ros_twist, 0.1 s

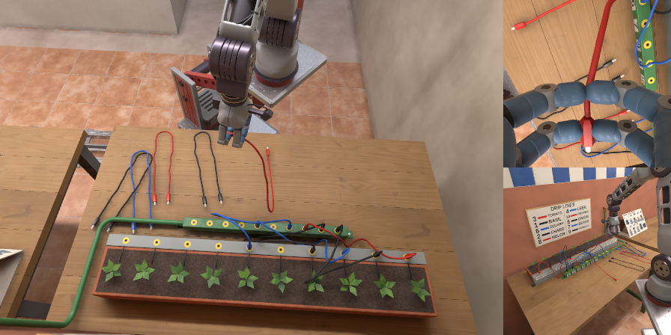R 468 -408 286, 1 -3 -100, 45 -89 3, 0, tips 18 -7 129, 18 7 130, -18 11 129, -18 -11 129. Base. Camera 810 -716 939, -33 36 -87, 72 69 1

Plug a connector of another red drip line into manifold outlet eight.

twist: {linear: {x: 0.069, y: -0.137, z: -0.190}, angular: {x: -0.87, y: -0.58, z: -1.05}}
gripper: {position: 0.000}
thumb: {thumb_x: 0.000, thumb_y: 0.000, thumb_z: 0.000}
index: {index_x: 0.000, index_y: 0.000, index_z: 0.000}
middle: {middle_x: 0.000, middle_y: 0.000, middle_z: 0.000}
ring: {ring_x: 0.000, ring_y: 0.000, ring_z: 0.000}
cmd_vel: {linear: {x: 0.000, y: 0.000}, angular: {z: 0.00}}
